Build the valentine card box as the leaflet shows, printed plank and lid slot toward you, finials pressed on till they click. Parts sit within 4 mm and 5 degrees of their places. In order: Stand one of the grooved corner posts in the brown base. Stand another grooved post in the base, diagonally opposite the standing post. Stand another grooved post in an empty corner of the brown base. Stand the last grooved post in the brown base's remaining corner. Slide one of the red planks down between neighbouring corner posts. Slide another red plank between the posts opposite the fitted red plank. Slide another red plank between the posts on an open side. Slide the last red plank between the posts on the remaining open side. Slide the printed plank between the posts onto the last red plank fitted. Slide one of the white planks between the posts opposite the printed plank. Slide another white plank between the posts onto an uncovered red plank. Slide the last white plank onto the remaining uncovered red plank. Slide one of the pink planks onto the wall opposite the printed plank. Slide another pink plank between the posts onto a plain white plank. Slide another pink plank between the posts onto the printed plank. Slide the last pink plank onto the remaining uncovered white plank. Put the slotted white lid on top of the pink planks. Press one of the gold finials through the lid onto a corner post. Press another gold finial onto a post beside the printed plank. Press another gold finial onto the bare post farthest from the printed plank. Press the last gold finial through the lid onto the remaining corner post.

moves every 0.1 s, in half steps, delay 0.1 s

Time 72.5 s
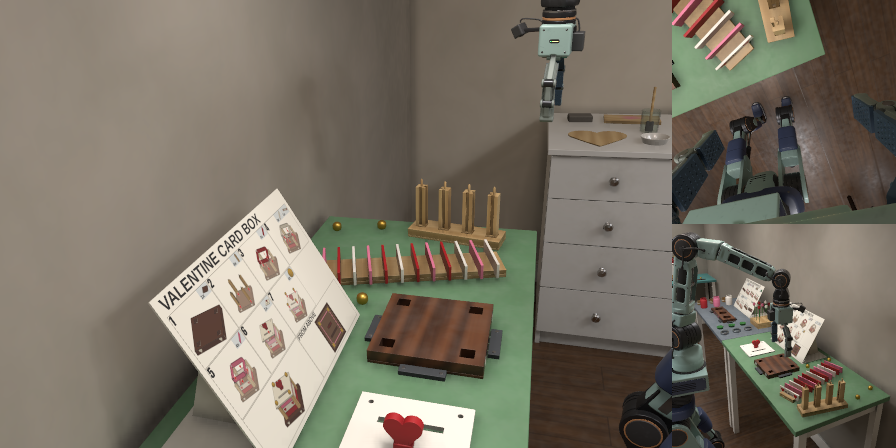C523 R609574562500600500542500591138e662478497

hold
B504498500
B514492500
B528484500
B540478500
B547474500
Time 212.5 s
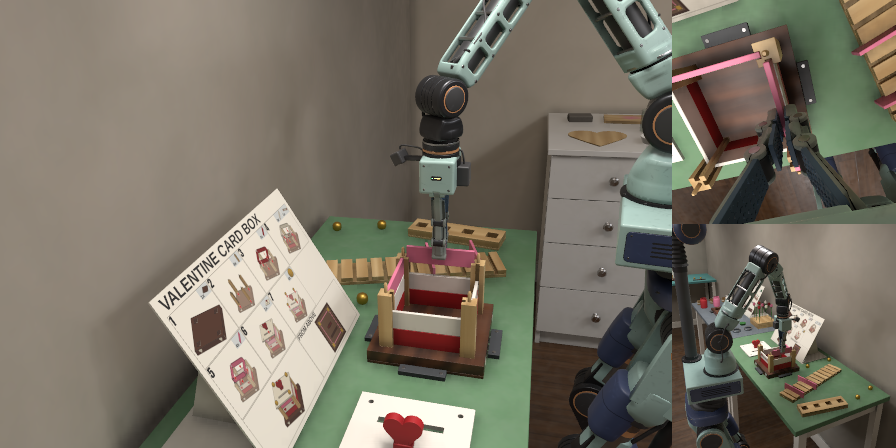C523 R542621499500600499530501595005e600493530

R501528498
R501516498
hold
hold
R501500503500500500512
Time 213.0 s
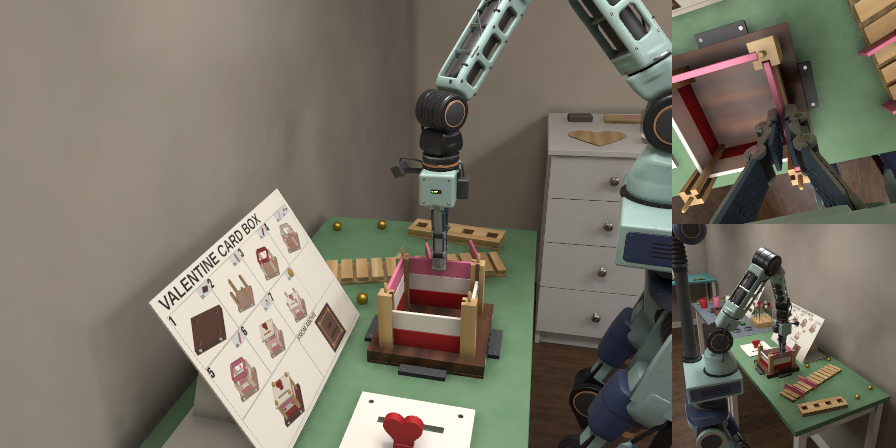C523 R542624498499600499530501595005e597494530

hold
R500500500
hold
hold
hold
R500480500
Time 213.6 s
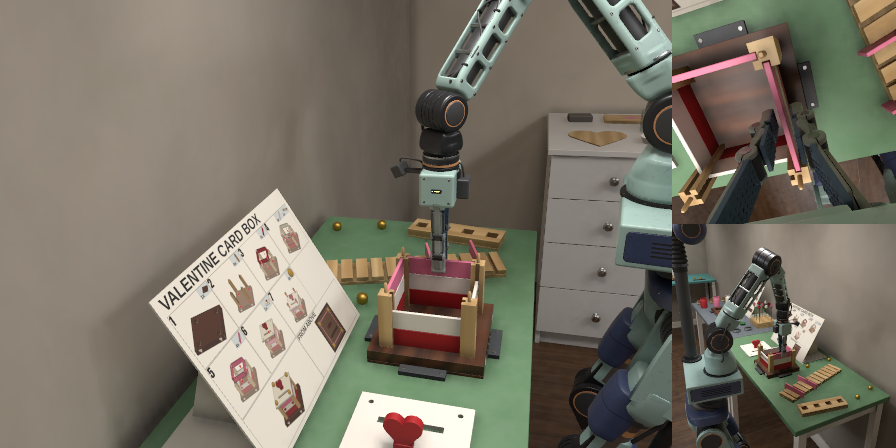C523 R542624499499600499530501595018e598494530

R499456502500502500500
R504434509500512500500
R509422517500524500500
R517426530500532500500
R525442544499536497500
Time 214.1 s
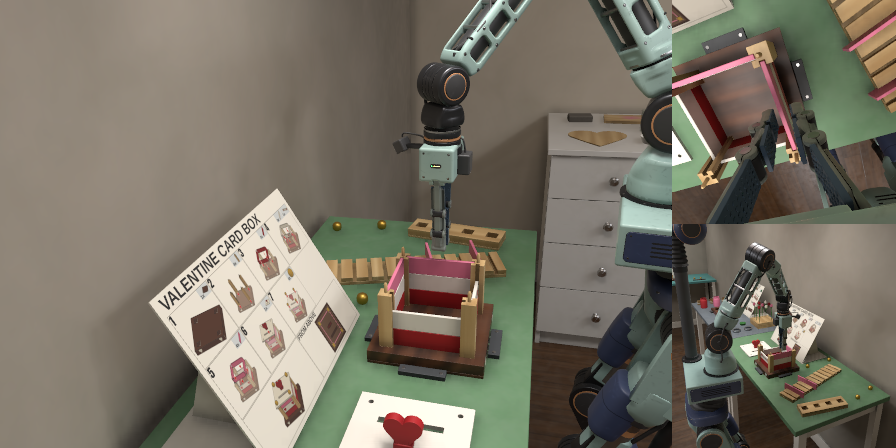C523 R543609501499600500542501591018e611486527

R532462557499538497500
R538478567501538498500
R539494568501538498500
R539508568501538498500
R538520567501538498500
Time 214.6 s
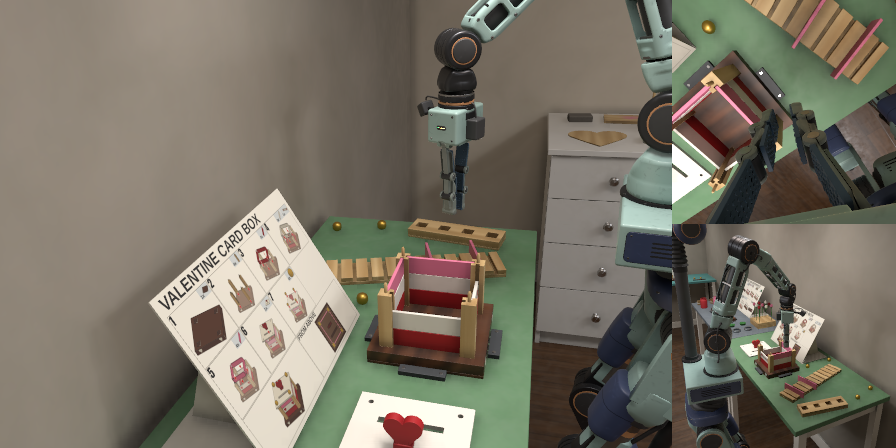C523 R553602518499600499571501571018e624481524

R538528567500538500503
R537534565500538500503
R534540561501536498500e498504524
R531548554501536498500e488508533
R529556551501538498500
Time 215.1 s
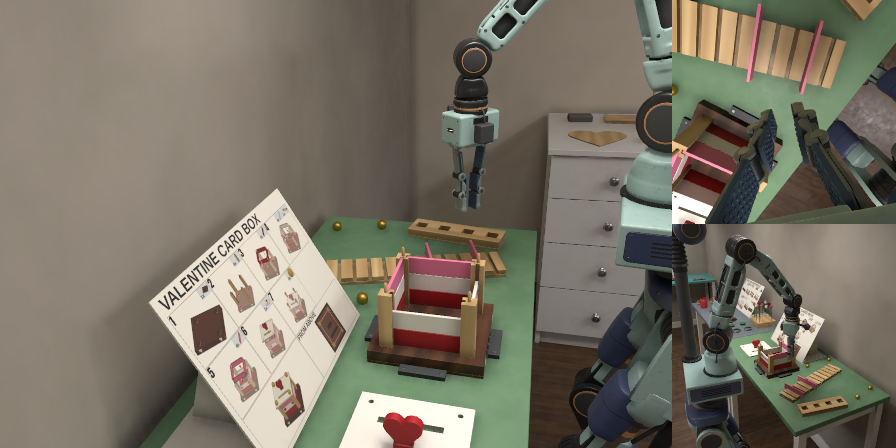C523 R562611535500600499591501542021e625481529

R525562544503538499500
R522566538502538501500
R516570528502536501500
R514570520503532499500
R507558511501522498500
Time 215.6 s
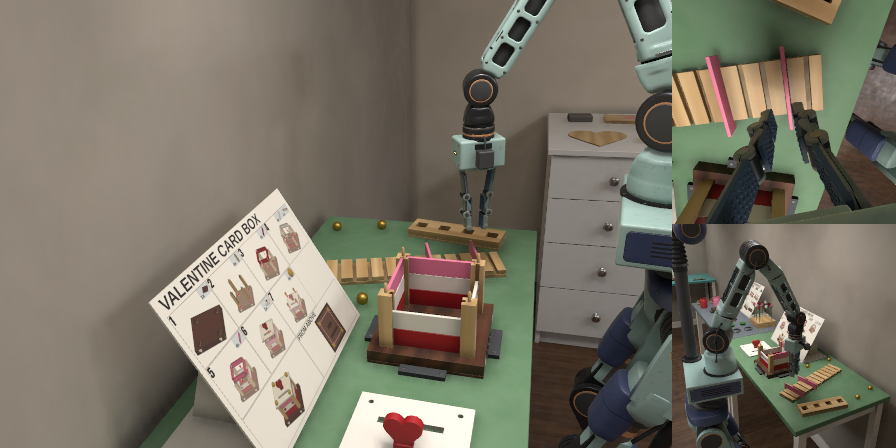C523 R569629545500600499600500508021e615487538

R502538505500510500500
R501518503
R500506500502500501500
hold
hold
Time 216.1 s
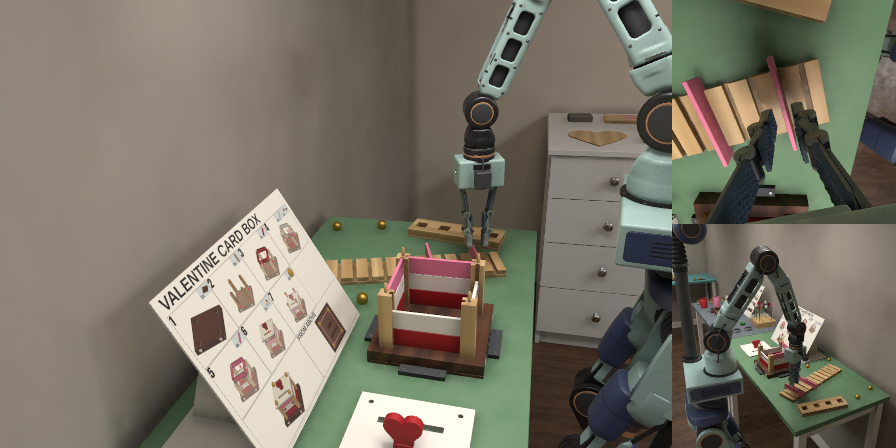C523 R569637547500600500600500500021e610490540

hold
hold
R500512500
R500524500
R500534500
R500538500
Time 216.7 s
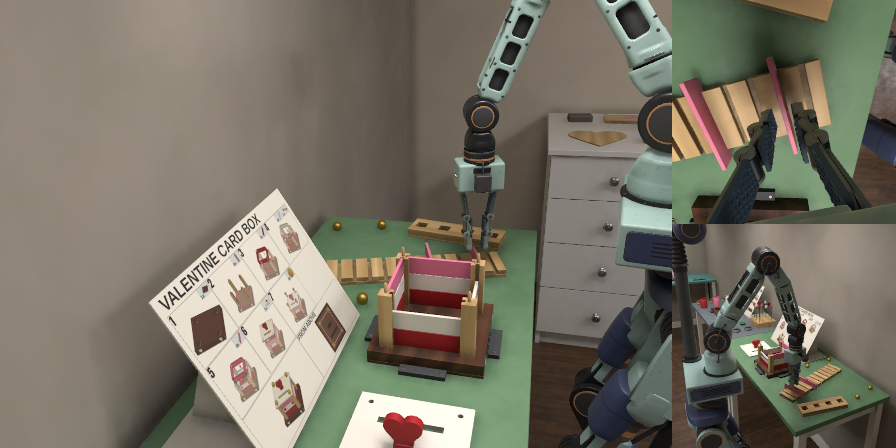C523 R569640547500600500600500500021e606492541

R500530500
R500518500
R500508500
hold
hold
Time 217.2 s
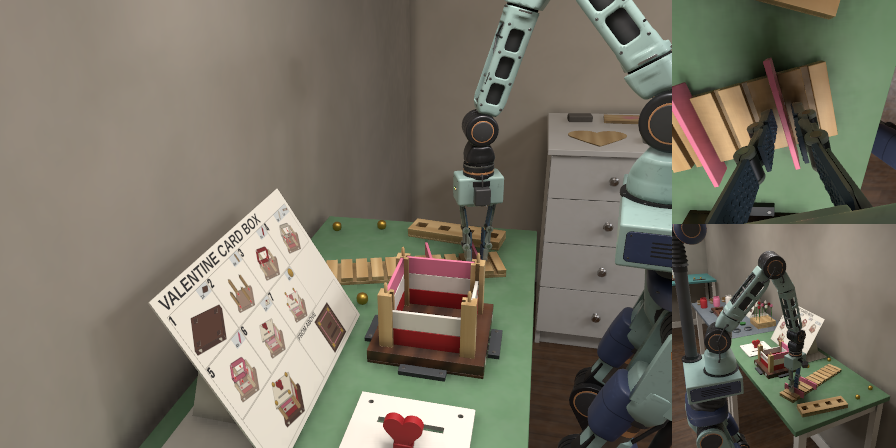C523 R569646547500600500600500500021e602495542

R502498501500500500479
hold
R500500500
hold
hold
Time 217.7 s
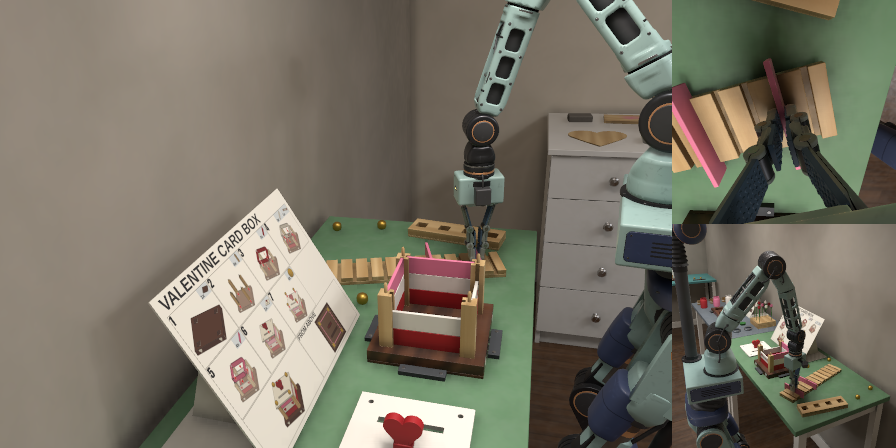C523 R569646547500600500600500500005e603495542

hold
hold
hold
R500482500
R498460499
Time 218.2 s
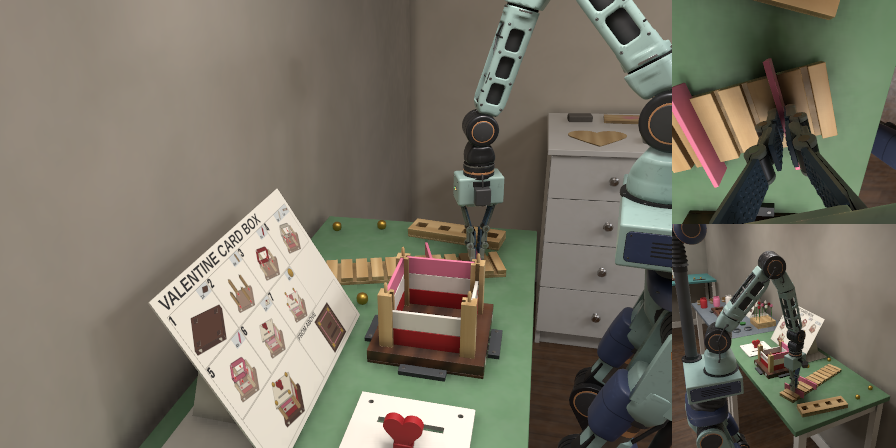C523 R569645547500600500600500500005e604494542

R498432492500502500500e558462482
R496416482500504500500e568456469
R492412461500508500500e563458453
R487422442498510499500
R484430427498512499500
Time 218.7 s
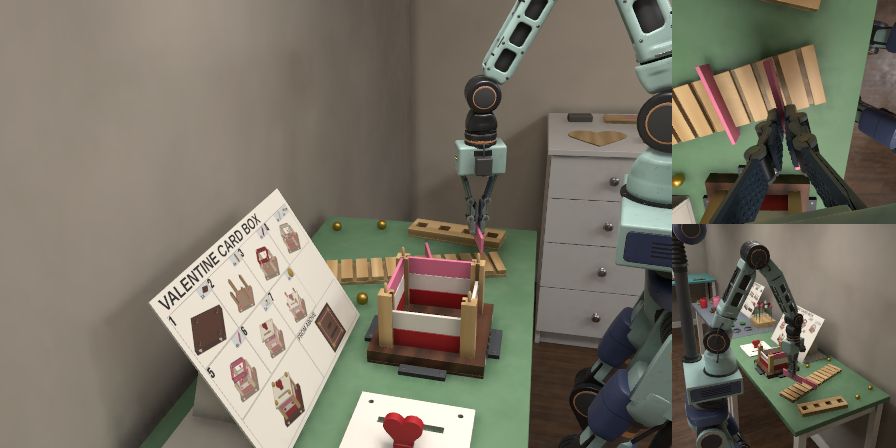C523 R567624539499600501600501495005e620483531

R482438418498510499500
R481444416498510499500
R480450413498512499500
R480456410498512499500
R479460408498512499500
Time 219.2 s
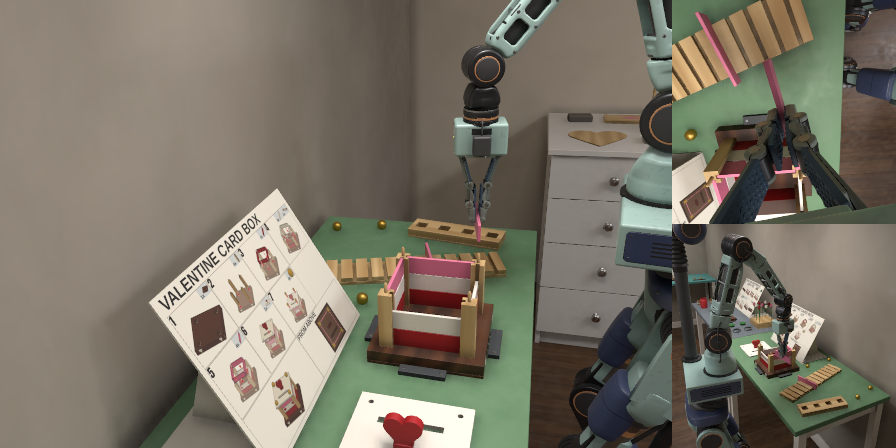C523 R562609516500600501599500485005e627479519

R477462407497512501500
R478466405497510501500
R479474403500510500500
R477482402500510500500
R477496402497510501500
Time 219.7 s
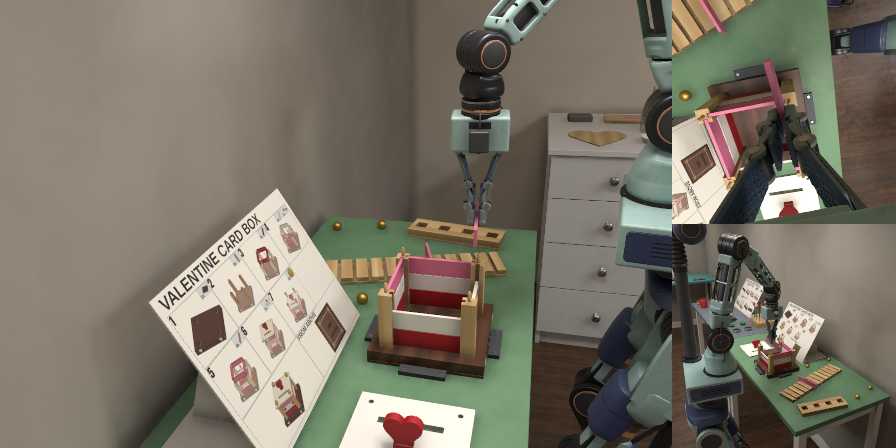C523 R556600490500600501597500474005e624480514

R480512410497510501500
R487534442
R495548476e456516505
R499540497
R499526502
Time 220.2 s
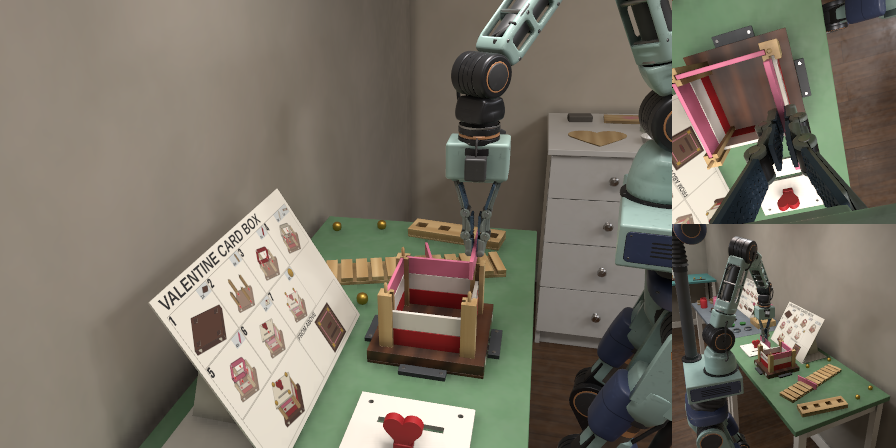C523 R553608477500600500595500470005e612484513

hold
hold
R502500501
hold
R500502500
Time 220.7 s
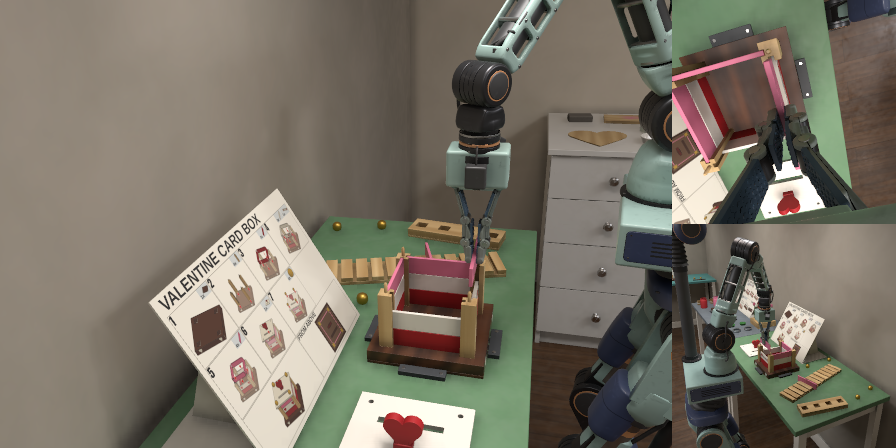C523 R553610477499600499595500470005e611484513

R500512500
R500522500
R500524500502502501500
R502520501
R501518498
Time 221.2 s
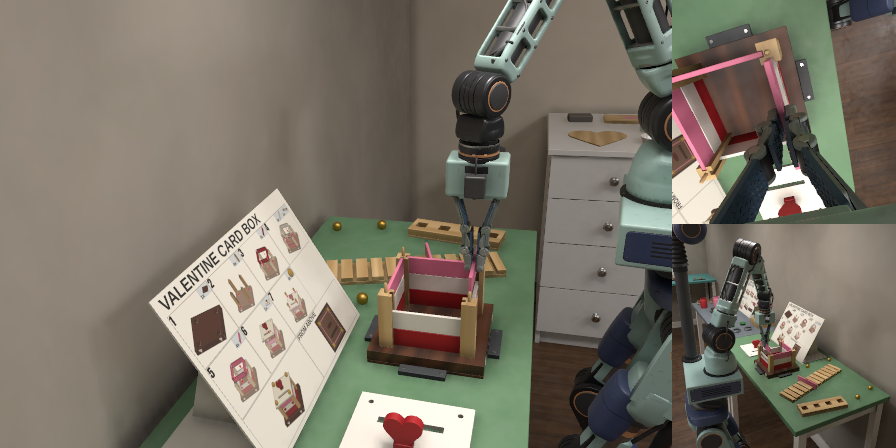C523 R553615477499600500595501469005e608486512

R500518500
hold
R500504500
hold
hold
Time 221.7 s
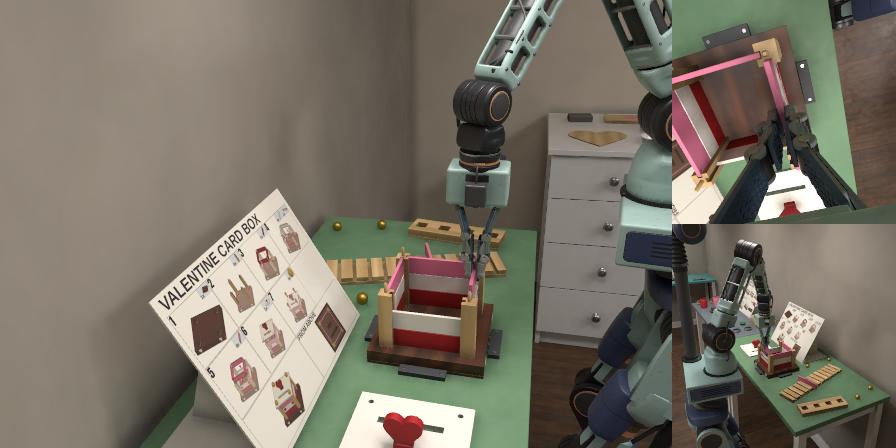C523 R553617477499600500595501469005e606486512

R500516500
R500534500
R500536500
R500528500
R500514500
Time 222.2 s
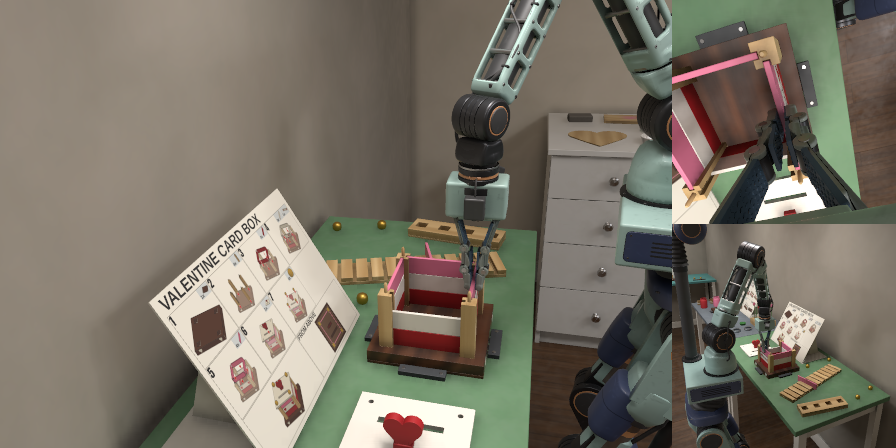C523 R553624477499600500595501469005e601489511

R500506500
hold
hold
R502502501500500500512
hold
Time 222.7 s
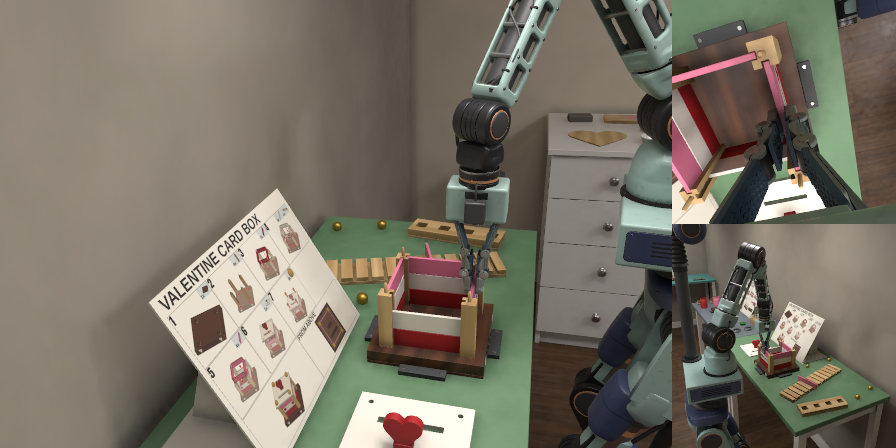C523 R553624477499600500595501469008e601489511

hold
hold
hold
hold
R500480500
R498456503
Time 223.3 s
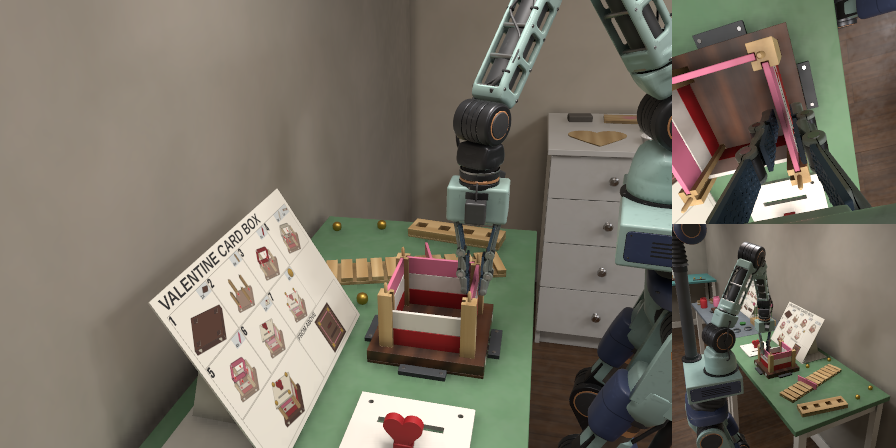C523 R553623477499600500595501469018e602489511

R494436527500496500500
R493430553499492497500
R489448581499490497500
R484474601500488500500e529492537
R483498607500488500500
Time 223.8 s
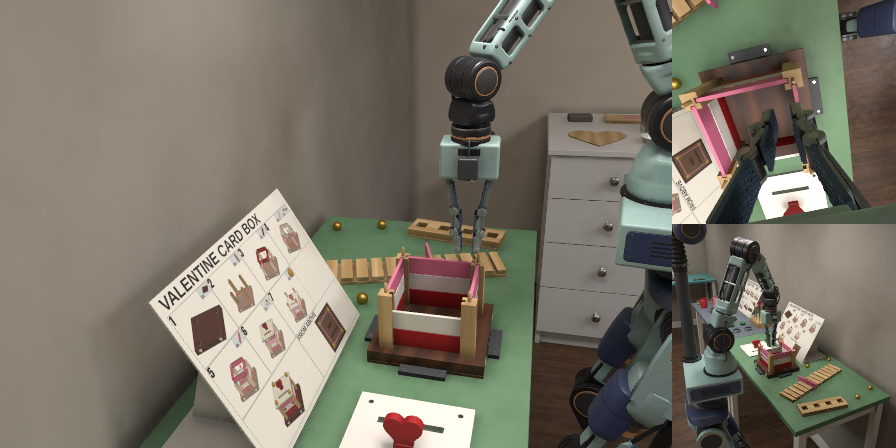C523 R551609493499600500597501476018e614483518

R484508610501488498500
R485518608501488498500
R486528607500488500500
R486536607502488501500
R486542602502488501500
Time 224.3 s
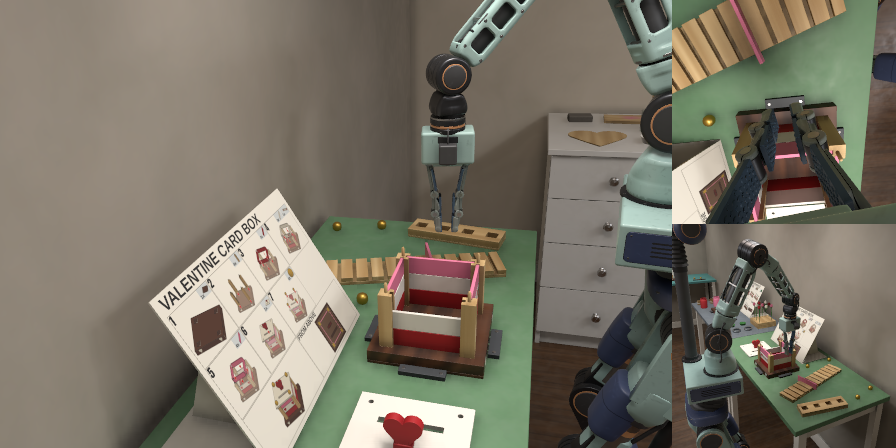C523 R547615522500600499599500488018e612486530

R485550595502488501500e469530558
R487560592503488499500
R489568576502488501500
R493572558502490501500
R495560536502494501500
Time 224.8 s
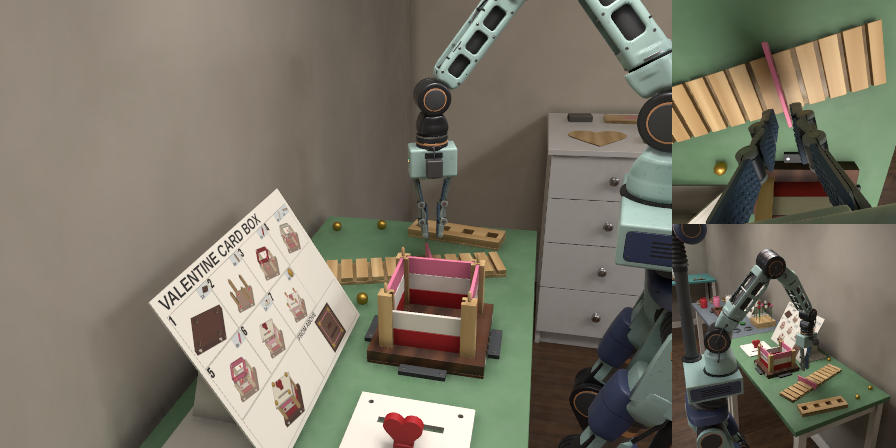C523 R544632545500600500600500499018e602496545

R497540514
R499518502
hold
hold
R500500500
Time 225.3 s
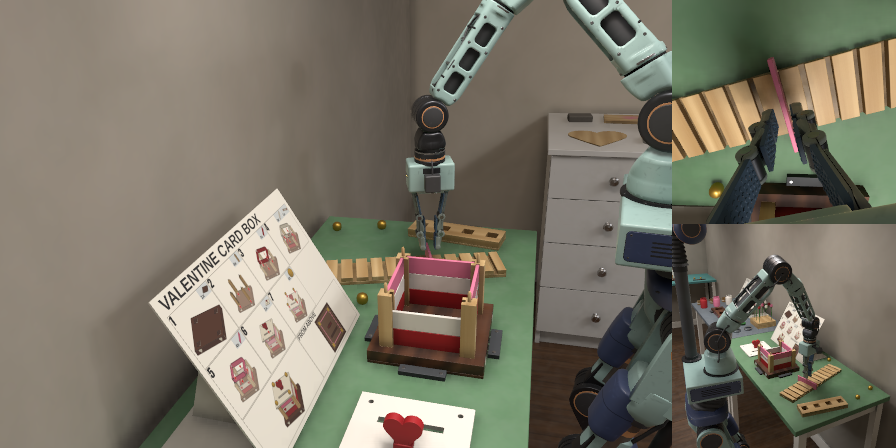C523 R543637547500600500600500500018e599499546

R500502500
R501512498
R501524498
R500534500500498500500
R498536499
R500528500
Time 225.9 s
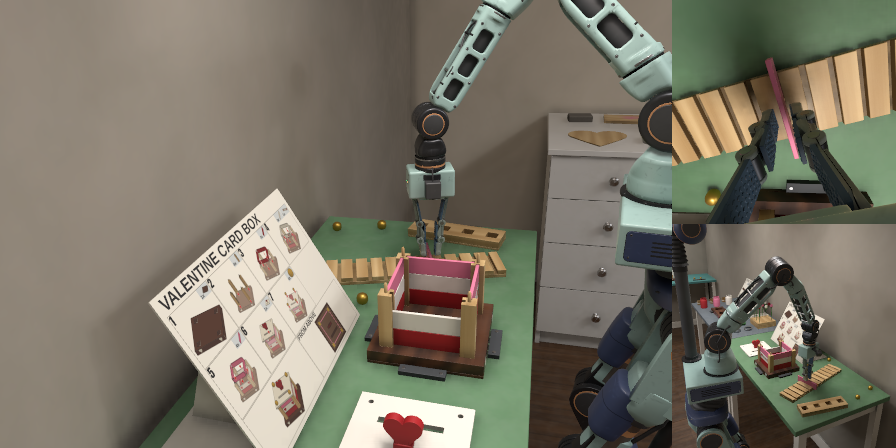C523 R543643547500600500600500500018e595503547

R500516500
hold
R500502500
hold
R500500500500500500482
hold
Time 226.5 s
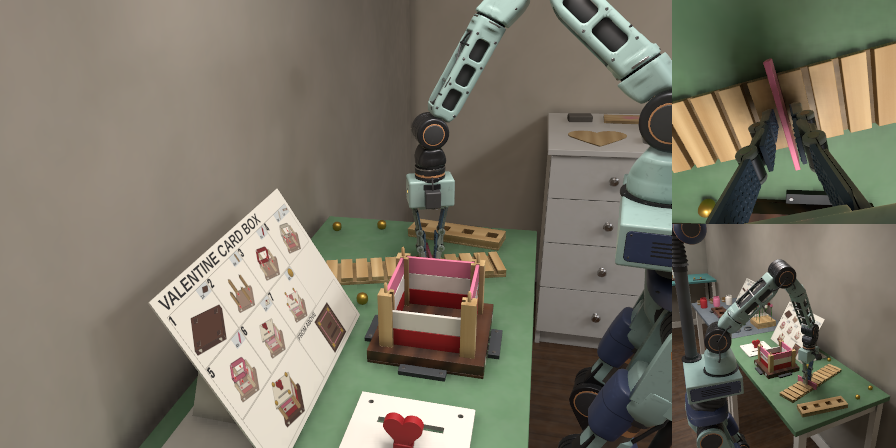C523 R543646547500600500600500500018e594504547

hold
hold
hold
hold
hold
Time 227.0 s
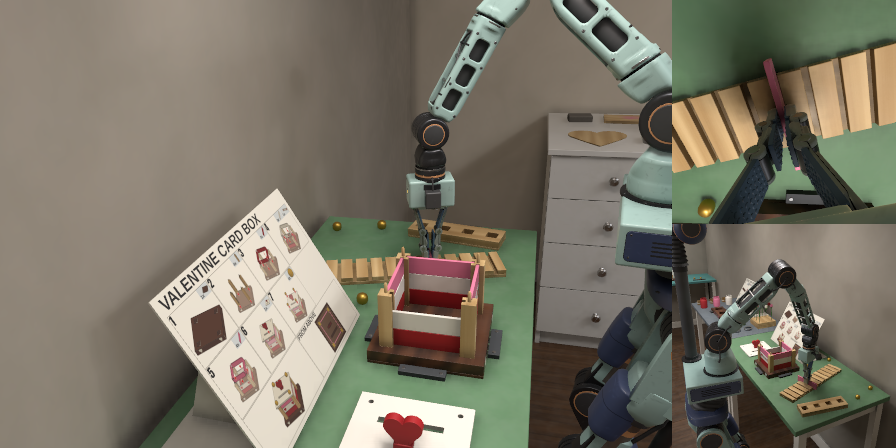C523 R543646547500600500600500500005e594504547

hold
R500480500
R499458497e528478500
R500430488500492500500
R497410477500480500500
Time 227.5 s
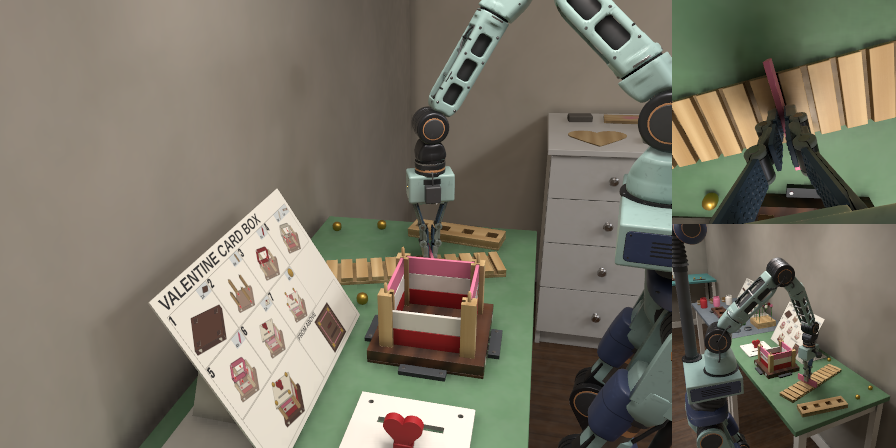C523 R543640546500600500600500501005e599499546

R493408459498470499500
R492416445499466497500
R489424434499464497500
R490430425500462500500
R488436420500462500500e519482474
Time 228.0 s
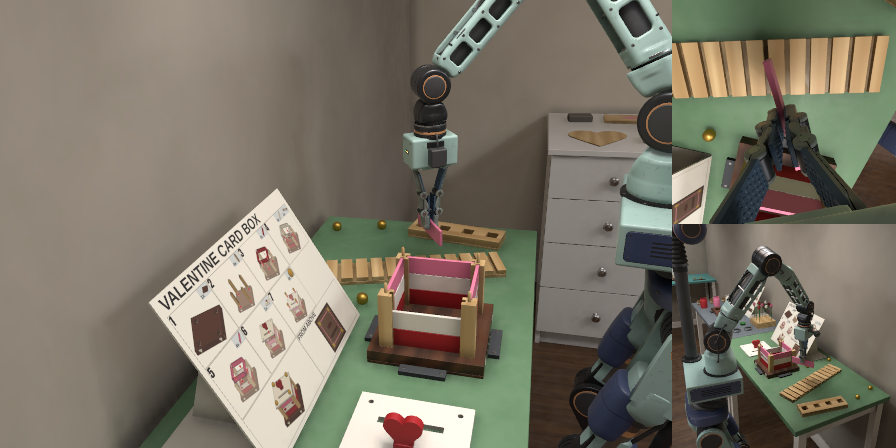C523 R541616533500600501595500530005e609489537

R487442414498462499500
R486448411498462499500
R485454409498462499500
R486460407500464500500
R485464404500464500500
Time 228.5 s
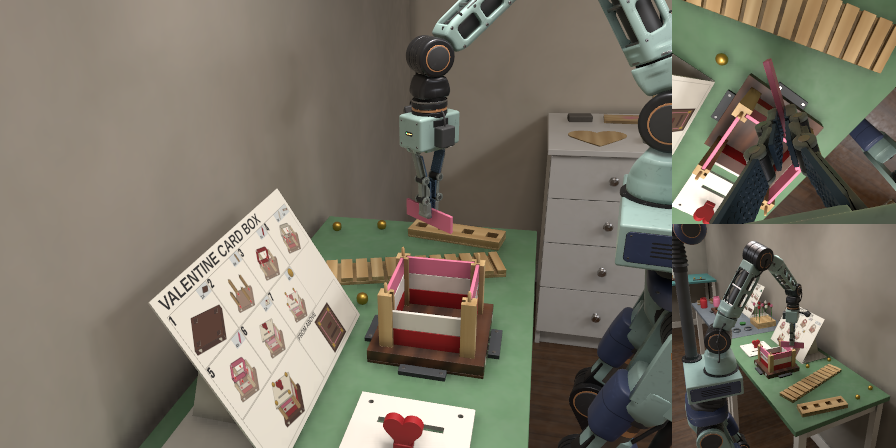C523 R538602509500600500579500562005e610487530

R486472403500464500500
R484480402498462499500e467514486
R484490399497462501500e458520485
R485500400499464502500e454524481
R486520403499462502500
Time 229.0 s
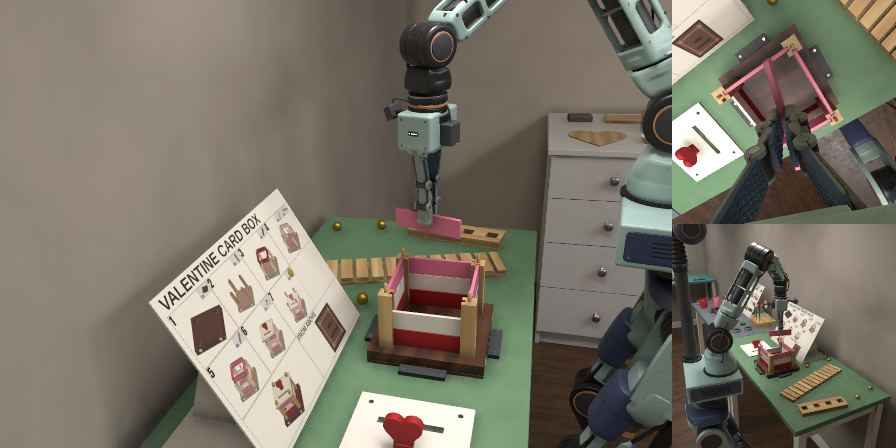C523 R534596482499600500553500585005e600491524

R488540415500464500500
R491554442500474500500
R495558468499484502500
R498544487498492503500
R499526497
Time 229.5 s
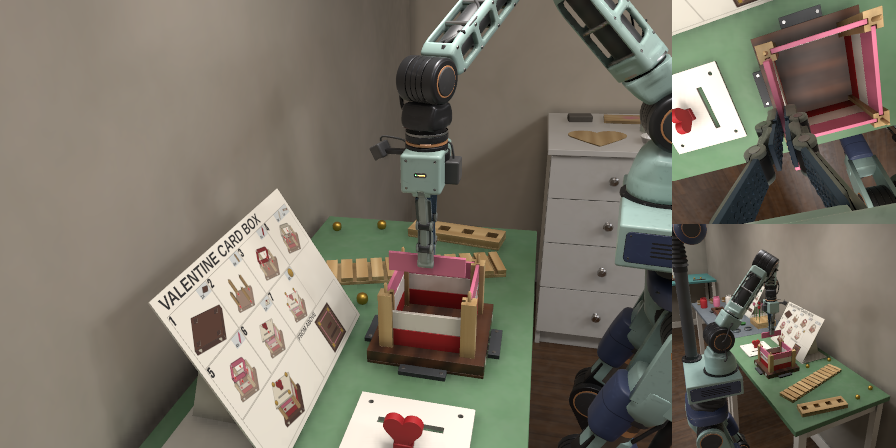C523 R531608465499600501531500595005e588499519

R500510500
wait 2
R500500500
hold
R500506500499500497500
R500516500
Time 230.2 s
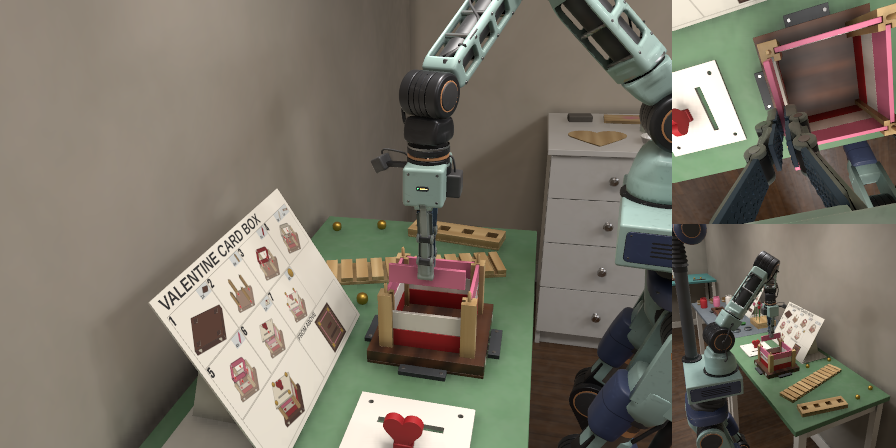C523 R531610465499600500530500595005e588500519

R500522500
R501522498
R500520500
R500520500
R500514500498500499500
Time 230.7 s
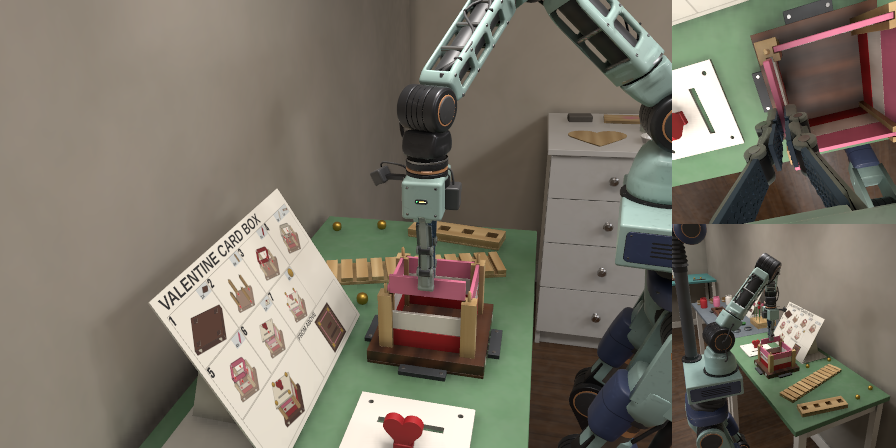C523 R531616465500600500530500595005e585502519

R500506500
hold
hold
R500518500
R500534500e484516500
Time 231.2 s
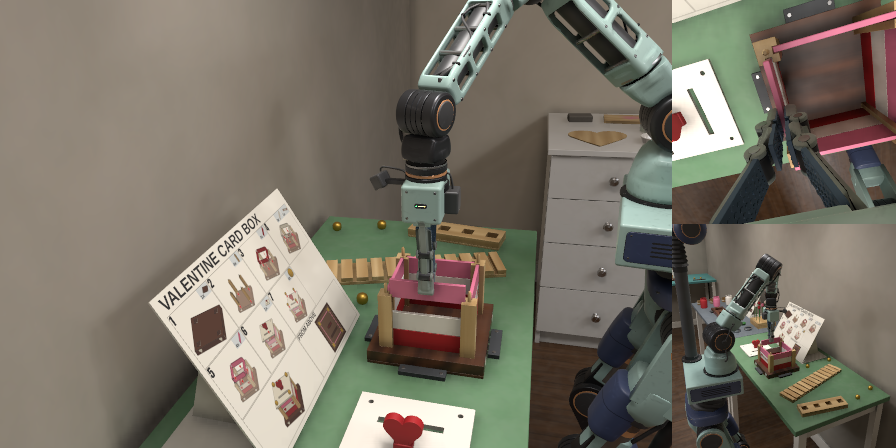C523 R531618465500600499530501595005e584503519

R500538500e481518501
R500528500e487512499
R501514498e495506497
R500504500e500502500
R502502501
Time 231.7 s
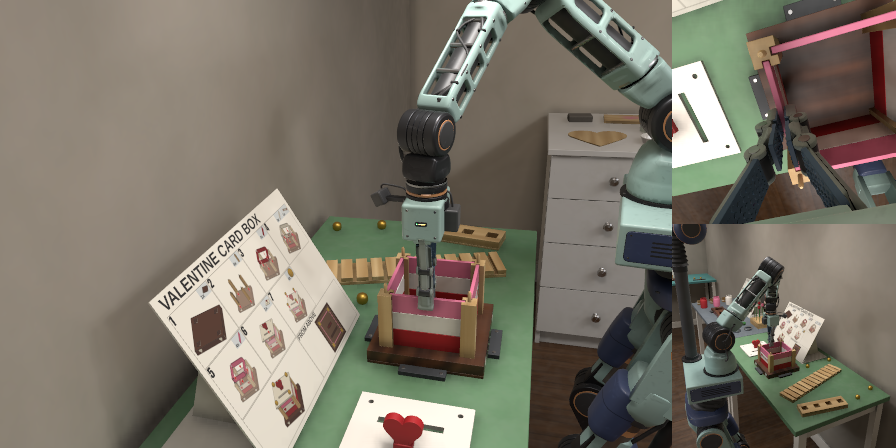C523 R531624465500600499530501595005e581506519

hold
R500502500500500500512
hold
hold
hold
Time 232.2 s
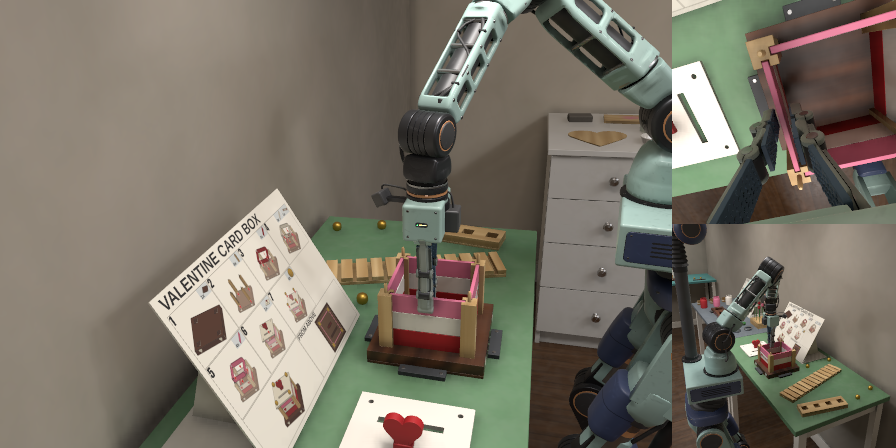C523 R531625465500600499530501595018e581506519

hold
hold
R500480500
R499460497
R497436489
R491428474501500498505
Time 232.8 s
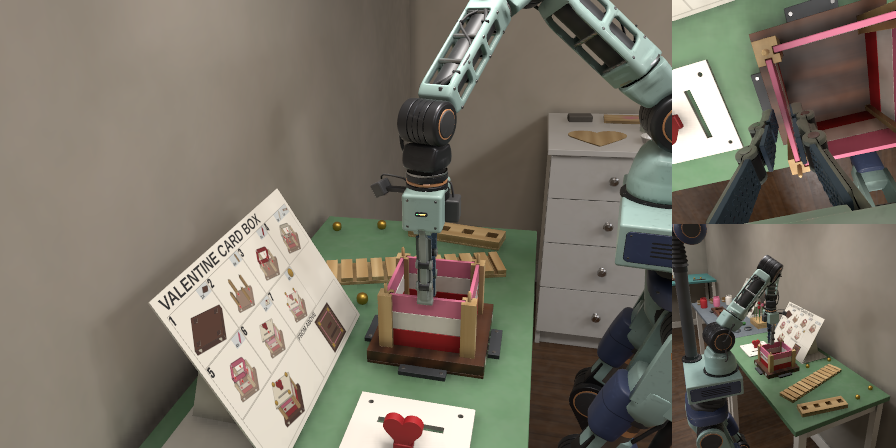C523 R531617464499600499530501595018e584503519

R482450442
R476488413501500498510e464532450
R472514399e453548437
R471522401500500500505e458552432
R473526402e463556426
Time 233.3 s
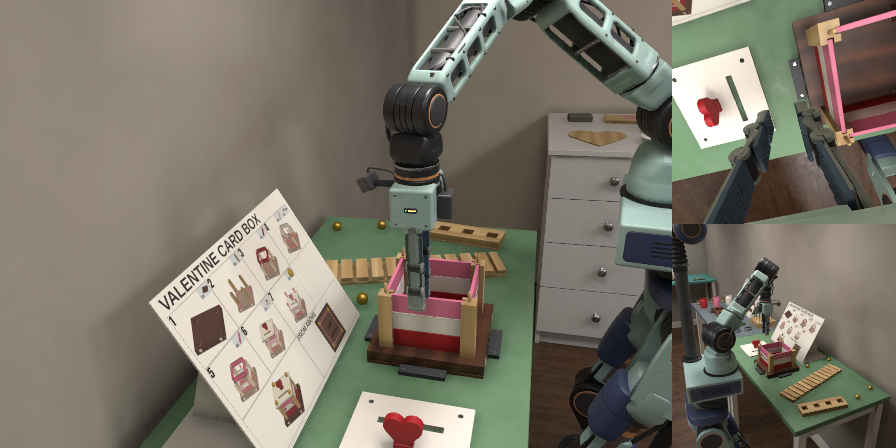C523 R525612443501600500530500595034e577511505

R473532402e467562424
R471540405e471568421
R472546411501500503500e477572423
R479554424
R483558437499498502503
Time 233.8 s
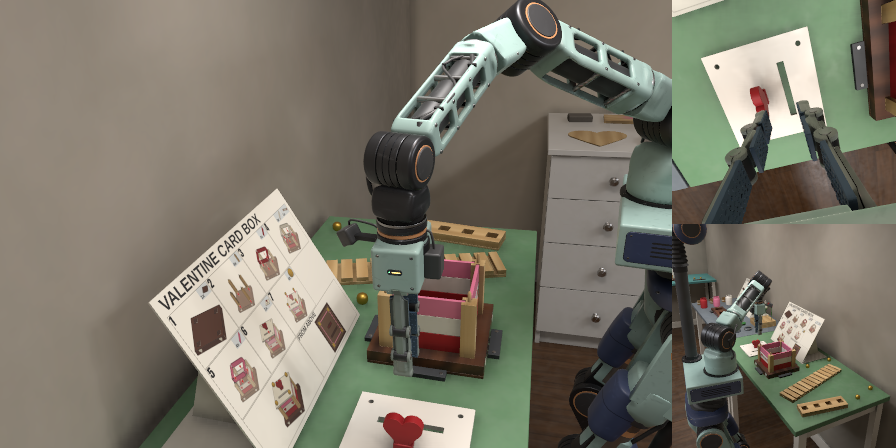C523 R518623418501600501530499595033e570530484

R488550461
R493534484
R498518496
hold
R500500500
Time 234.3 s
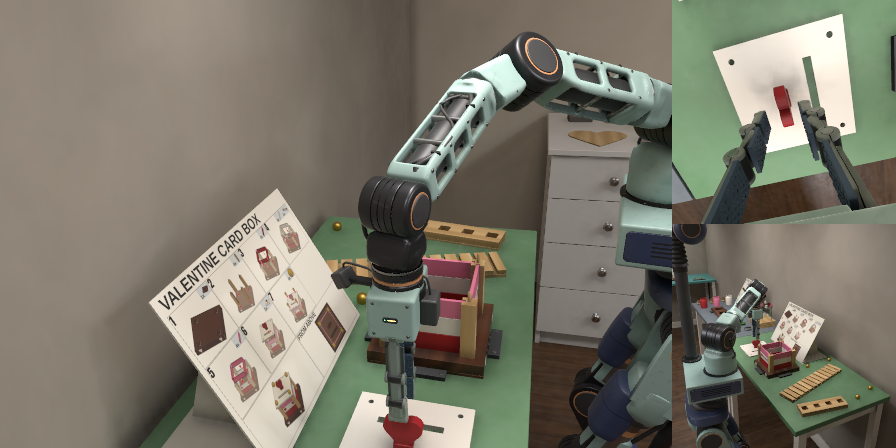C523 R516631413501600500530500596036e569537478

hold
hold
hold
R500516500
R501534498499502502500
R503548499
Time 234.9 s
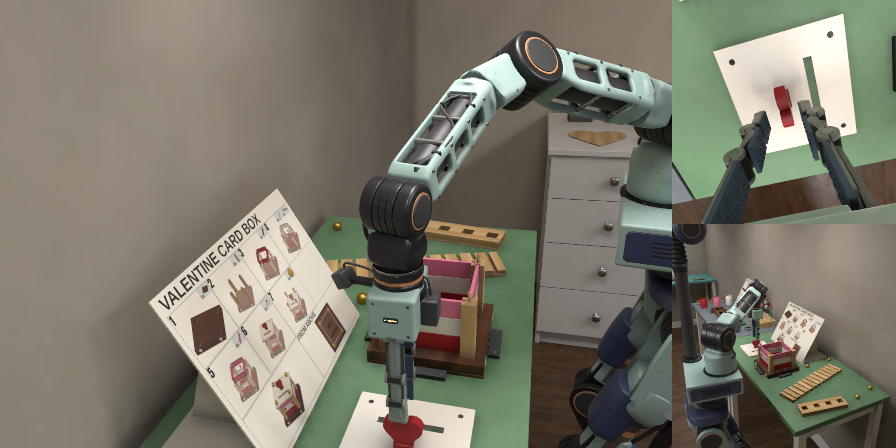C523 R516633413501600500530500595036e568538478

R502552501
R502542501
R500524500
R500510500
hold
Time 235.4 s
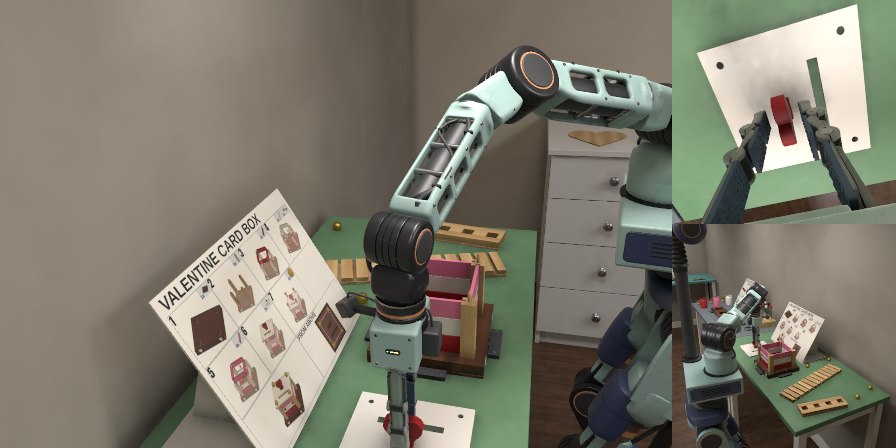C523 R516644413500600500530500595036e567542477

hold
R500498500502500501464
hold
R500500500500500500500
hold
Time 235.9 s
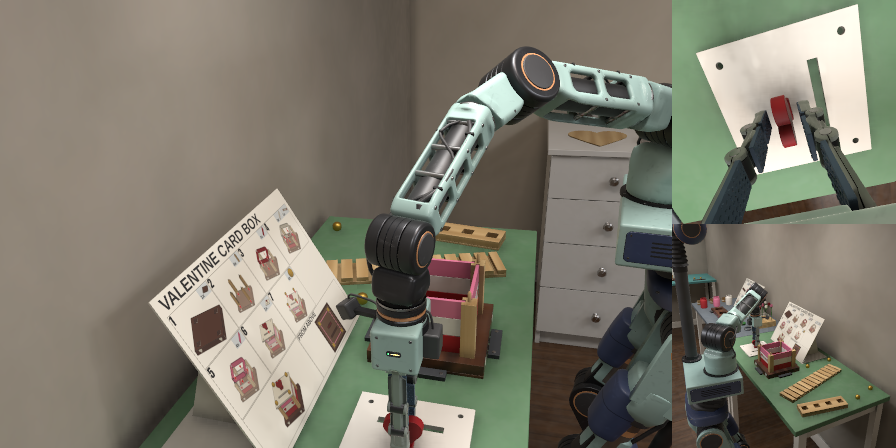C523 R516644413500600500530500595024e567542477

hold
hold
hold
hold
hold
